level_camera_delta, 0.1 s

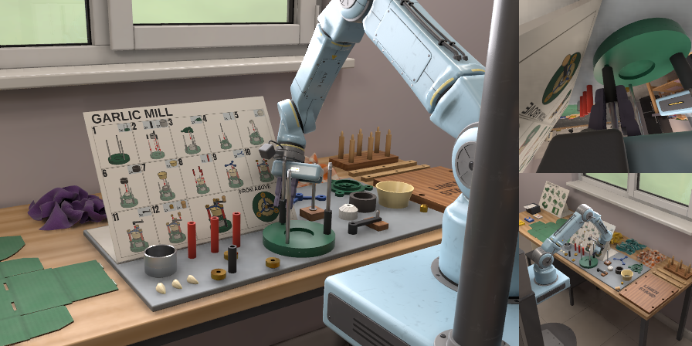R 50 411 1155, -18 87 -47, 93 0 -36, 14. Base. Camera 1252, 0 29 96, 100 -1 0

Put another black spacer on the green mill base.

R500506500500500500497 B500500500
